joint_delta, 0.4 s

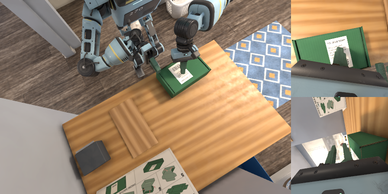R joints 93 42 -76 140 -13 -93 -10, 533 -147 980, 100 2 -9, -9 2 -100, 22. L joints 130 11 -88 88 -106 79 58, 595 -36 954, 44 -16 -88, -35 -94 -1, 0. Torso joints 334. Base. Camera 788 -306 1581, -26 6 -96, 49 87 -8

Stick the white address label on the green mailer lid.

R549613577419697663468534 L482504491522481494521500 T501 B500500500
